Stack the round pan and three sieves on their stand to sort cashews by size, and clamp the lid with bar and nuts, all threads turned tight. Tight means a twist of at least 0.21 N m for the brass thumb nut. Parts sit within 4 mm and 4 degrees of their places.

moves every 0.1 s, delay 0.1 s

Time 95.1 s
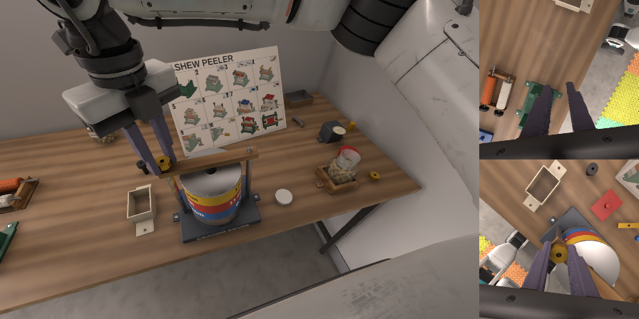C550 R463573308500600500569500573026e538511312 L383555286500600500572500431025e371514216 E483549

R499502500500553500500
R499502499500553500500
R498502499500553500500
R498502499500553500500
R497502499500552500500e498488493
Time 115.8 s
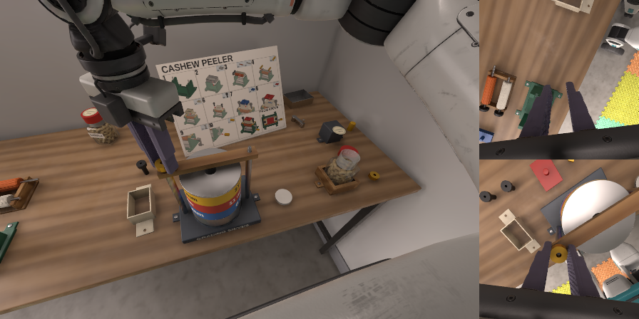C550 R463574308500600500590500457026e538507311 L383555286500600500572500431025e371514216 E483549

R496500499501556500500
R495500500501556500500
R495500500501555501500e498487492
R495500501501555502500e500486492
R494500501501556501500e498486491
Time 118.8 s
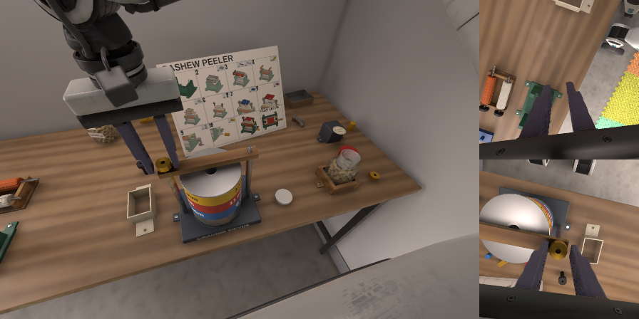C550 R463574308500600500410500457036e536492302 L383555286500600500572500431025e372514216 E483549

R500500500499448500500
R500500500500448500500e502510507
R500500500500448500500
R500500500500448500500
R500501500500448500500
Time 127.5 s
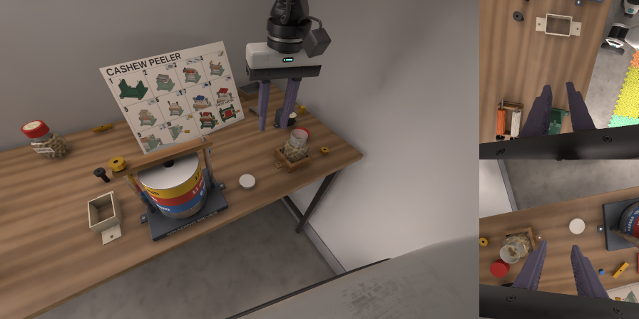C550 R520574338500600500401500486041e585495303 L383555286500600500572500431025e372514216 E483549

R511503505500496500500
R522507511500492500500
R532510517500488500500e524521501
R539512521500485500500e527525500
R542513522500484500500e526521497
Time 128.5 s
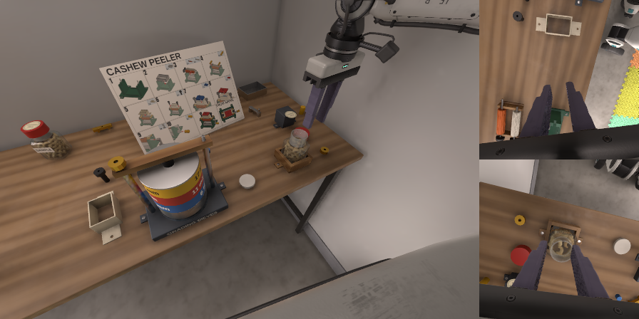C550 R554585357499600500417499444041e603511301 L383555286500600500572500431025e372514216 E483549

R543514522500483500500
R541515522500484500500
R534521518501483500500
R525529513501483499500
R514537507501483499500
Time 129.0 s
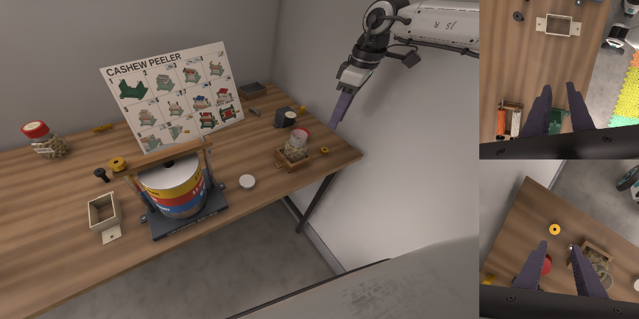C550 R575595368499600500439499421041e608520301 L383555286500600500572500431025e371514216 E483549

R504542503500484500500
R500537501500487500500
R500527500501491500500e498506503
R500514500501495500500
hold
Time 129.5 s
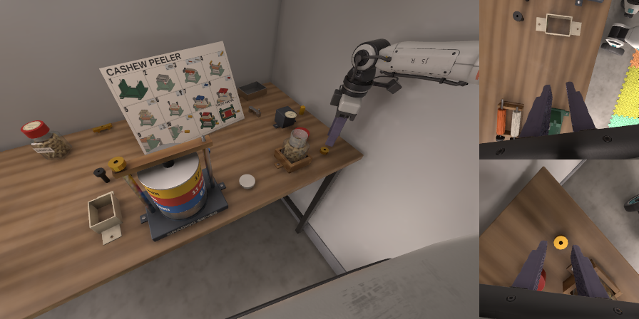C550 R577613369500600500459500409041e608526303 L383555286500600500572500431025e371514216 E483549

hold
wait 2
R498508499
R496517498
R497523498
R498524500
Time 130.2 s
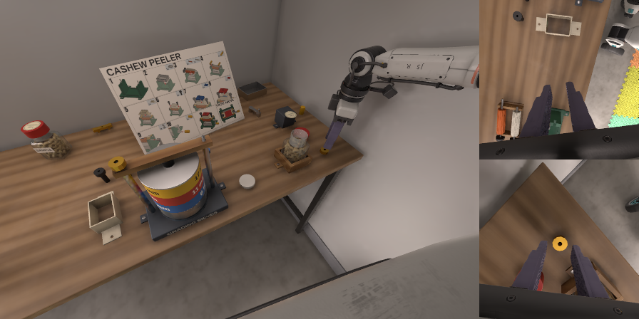C550 R576617368500600500460500408041e607528303 L383555286500600500572500431025e372514216 E483549

R499521500
R500517500
R501510500
hold
hold
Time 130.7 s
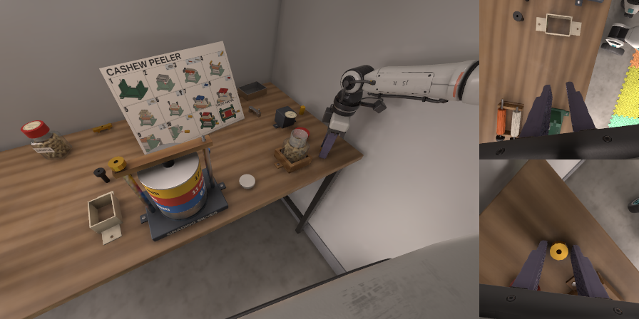C550 R576627368500600500460500408041e605532305 L383555286500600500572500431025e372514216 E483549

R500499500500500500460
hold
hold
hold
hold
hold
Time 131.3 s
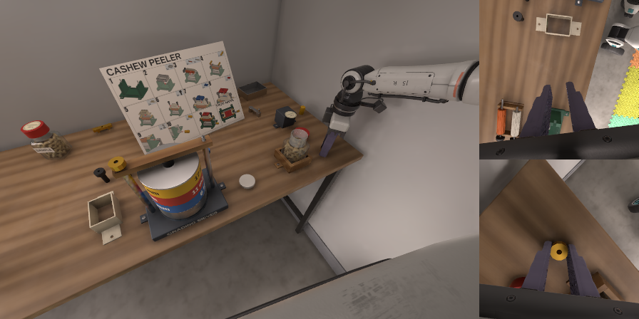C550 R576627368500600500460500408026e605532305 L383555286500600500572500431025e371514216 E483549

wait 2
R500486500
R500471500500499500500
R500458500500493500500
R500451500500486500500
R499446500500483500500e502480495
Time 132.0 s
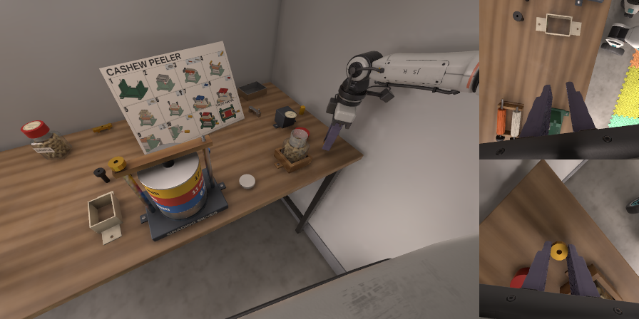C550 R576618368500600500462500408026e608528303 L383555286500600500572500431025e371514216 E483549

R497447498499483500500
R486455494499482499500
R474465490499482499500
R462474485500483500500
R455481482500483500500
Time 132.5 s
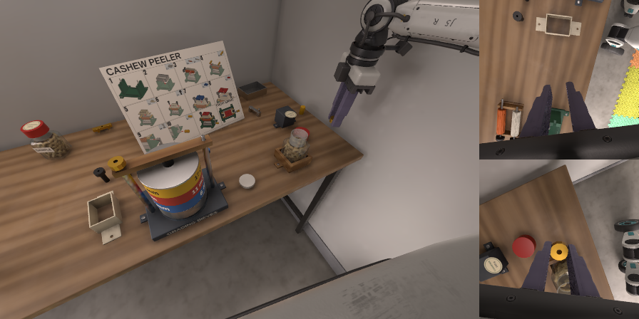C550 R572592367500600500493500400026e607519301 L383555286500600500572500431025e371514216 E483549

R453484481500483500500
R452485481499484501500e483486508
R452484480499484501500
R452484480500483500500
R452485480500483500500
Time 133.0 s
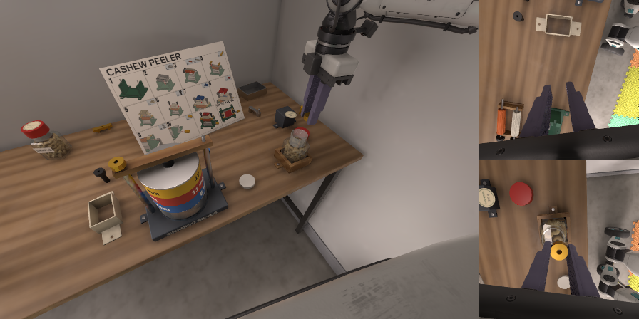C550 R547582357500600500525500403026e600512304 L383555286500600500572500431025e372514216 E483549

R452484481499484501500
R452484481499484501500
R453484481500483500500e469486507
R453485481500483500500e466486506
R452484481500483501500e465488505
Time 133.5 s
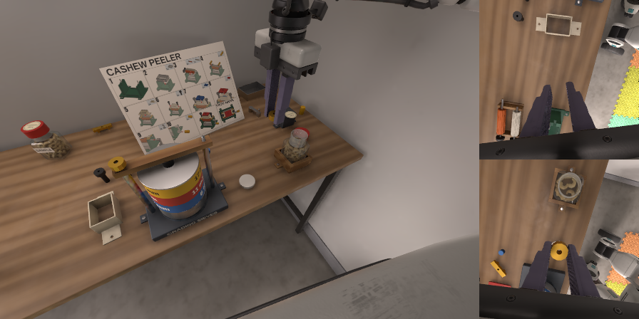C550 R518572344500600500557500418026e584506309 L383555286500600500572500431025e371514216 E483549

R452484481500484501500
R453484481500484500500
R453484481500484500500
R455485482500484501500
R463488485500487501500
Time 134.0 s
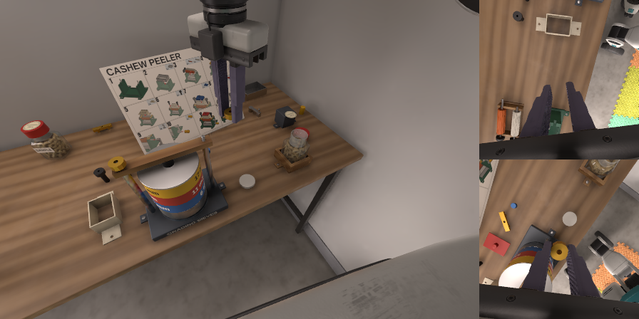C550 R495564335501600500578500437026e563501311 L383555286500600500572500431025e371514216 E483549

R473491489500490500500
R486496494
R496499498
R500500501500500501500
hold
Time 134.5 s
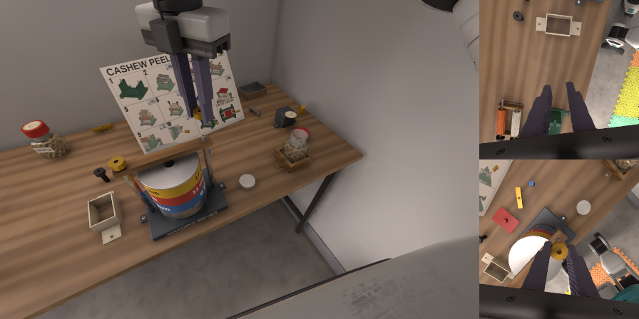C550 R480559329501600500588500452026e552500310 L383555286500600500572500431025e372514216 E483549

R500501500
R499510498
R498519498e501504502
R499522498
R499519499
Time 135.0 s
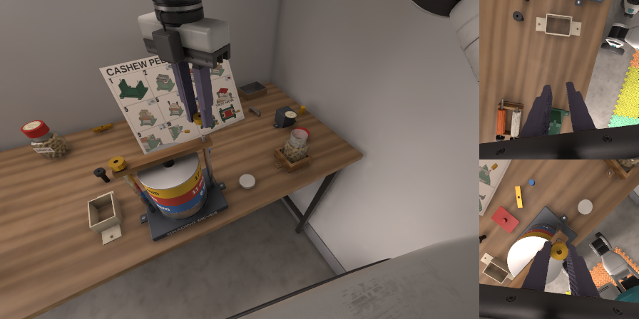C550 R480564328500600500588500452026e553501311 L383555286500600500572500431025e372514216 E483549

R500513499
R500509499
R500508500
R500507500
R500507501
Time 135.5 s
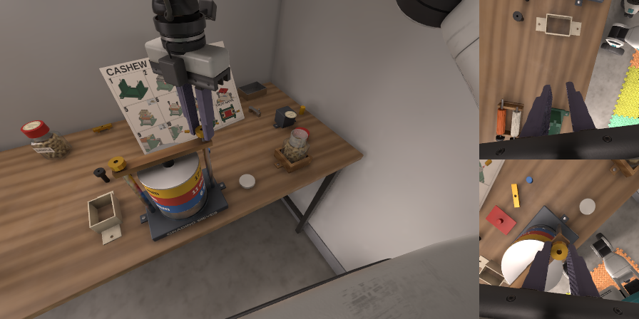C550 R480571328500600500588500452026e553504312 L383555286500600500572500431025e371514216 E483549

R500507500
hold
hold
R500503501500523500500
R500503501500545500500e499492496
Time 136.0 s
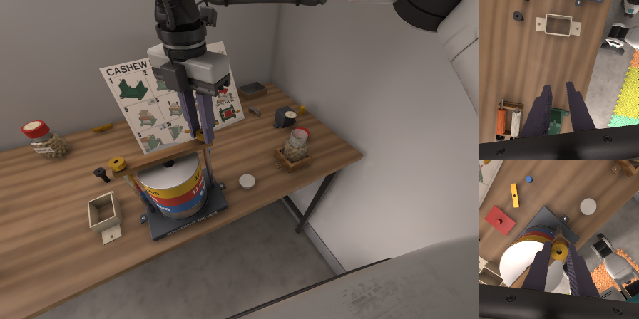C550 R479573328500600500588500452026e553505313 L383555286500600500572500431025e371514216 E483549

R500503501500553500500
R501503501500554500500
R501503500500555500500e498489494
R501503500500555500500
R501503500500555500500
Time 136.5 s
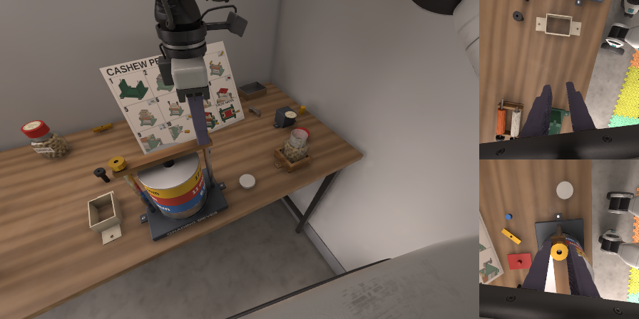C550 R479573328500600500514500401026e552499310 L383555286500600500572500431025e372514216 E483549

R501503500500555500500e495487492
R501503500500554499500
R501503499500554499500
R501503499500555500500
R501503499500555500500
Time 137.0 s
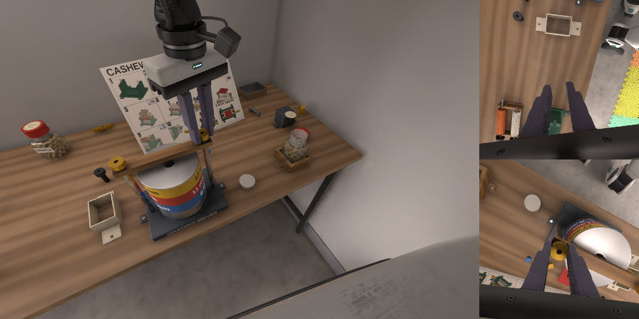C550 R479573328500600500423500436026e550493306 L383555286500600500572500431025e372514216 E483549

R500503499499554499500e491487489
R500503499499554499500
R500503499500555500500e495494494
R500503499500555500500e497498497
R500503499500554500500e497499498
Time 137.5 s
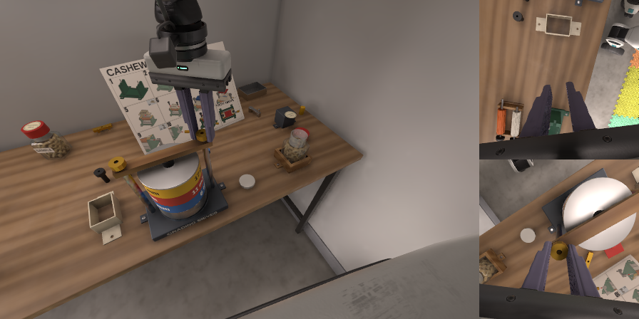C550 R480573328500600500405500532026e548487301 L383555286500600500572500431025e371514216 E483549

R499503499500554500500e498500500
R499503499499555500500e497499499
R499503499499551500510
R499503499500532500500
R499503499500512500500
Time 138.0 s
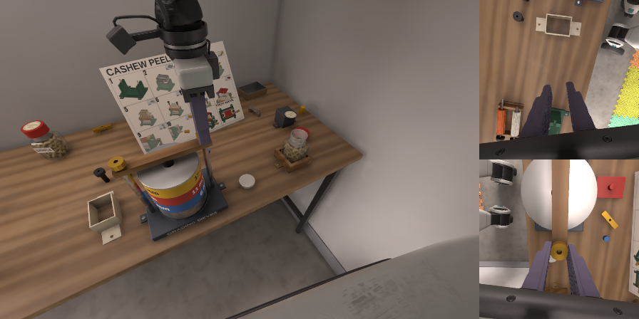C550 R480573328500600500466500594026e546485299 L383555286500600500572500431025e371514216 E483549

hold
hold
hold
R500499500500496500500
R500499500500477500500
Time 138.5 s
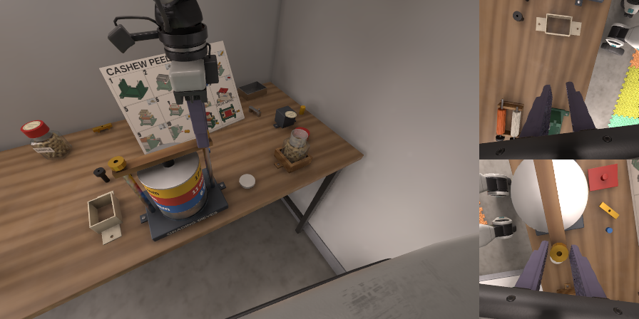C550 R480574328500600500485500599036e546485299 L383555286500600500572500431025e372514216 E483549

R500500500500456500500
R500501500500447500500
R500500501500445500500
R500500501500445500500
R500500500500445500500
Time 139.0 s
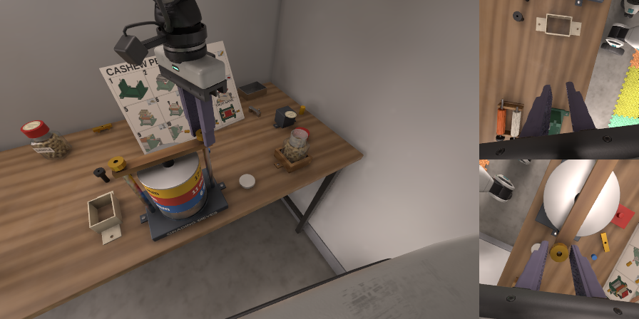C550 R480574328500600500421500561036e549490304 L383555286500600500572500431025e372514216 E483549

R500500500500444500500
R500500500500444500500
R500500500500445500500e503510507
R500500500500445500500
R500501500500445500500
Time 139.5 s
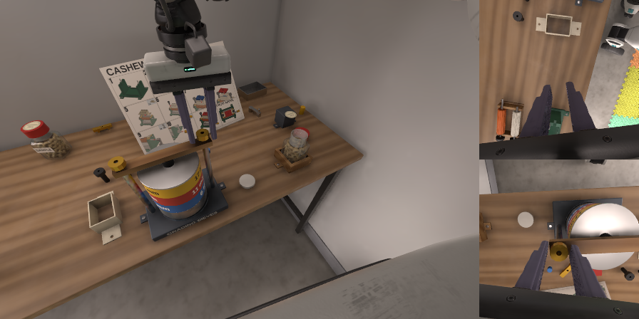C550 R480573328500600500407500463036e552497309 L383555286500600500572500431025e372514216 E483549

R500501500500445500500
R500500500500444500500
R500500500499444500500e501509504
R500500500499445500500
R500500499500445500500
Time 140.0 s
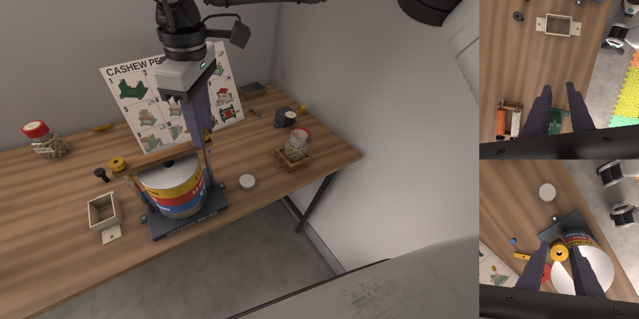C550 R480574328500600500476500403036e553503312 L383555286500600500572500431025e371514216 E483549

R500500500500445500500
R500500500500444500500
R500500500500444500500e501507503
R500501500500445500500
R500500500500445500500
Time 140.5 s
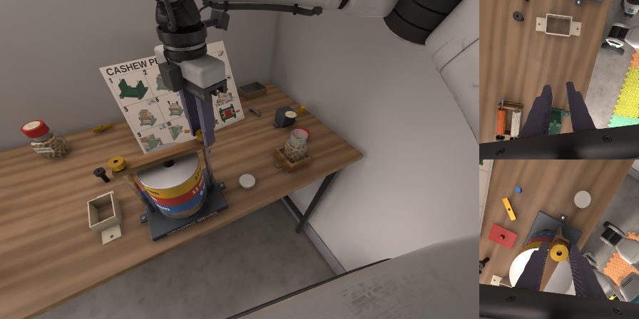C550 R480573328500600500579500438036e554508314 L383555286500600500572500431025e372514216 E483549

R500500500500445500500
R500500500500444500500
R500501500500444500500e499505502
R500500500500445500500
R500500500500449500500
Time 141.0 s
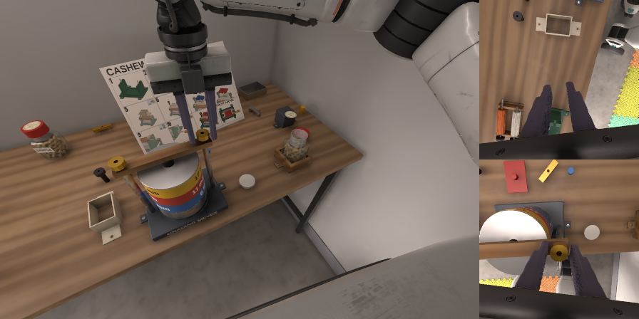C550 R480574328500600500593500537036e554513316 L383555286500600500572500431025e372514216 E483549

R500500500500468500500
R500500500500488500500
hold
R500500500500500499464
hold
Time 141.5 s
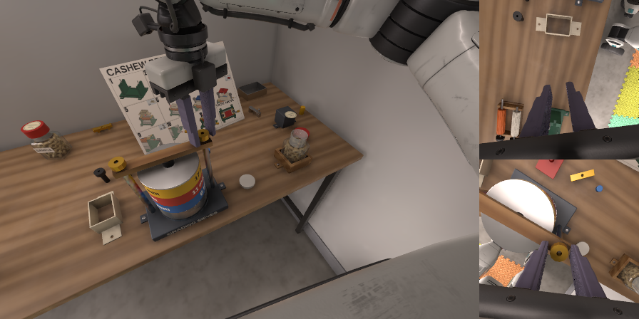C550 R480574328499600500564500577036e554515317 L383555286500600500572500431025e371514216 E483549

hold
hold
hold
hold
hold
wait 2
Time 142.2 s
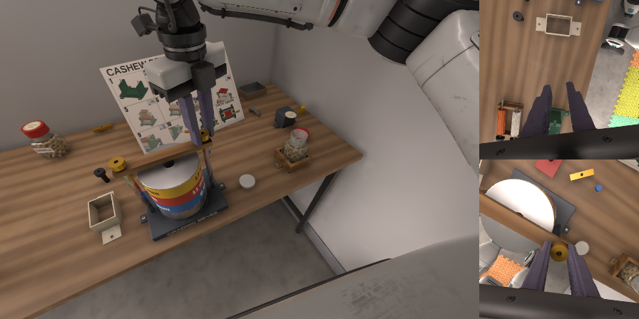C550 R480574328500600500564500577027e553515317 L383555286500600500572500431025e371514216 E483549

hold
R500500500500504500500
R500500500500523500500
R500500500500544500500
R500500500500554500500e501491497
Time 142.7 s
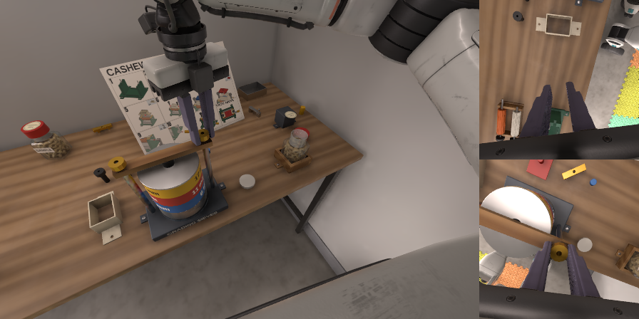C550 R480574328500600500575500567026e553515316 L383555286500600500572500431025e371514216 E483549

R500500500500556500500
R500500500500555500500
R500500500500555500500
R500500500501556500500
R500500500501556500500e500489496
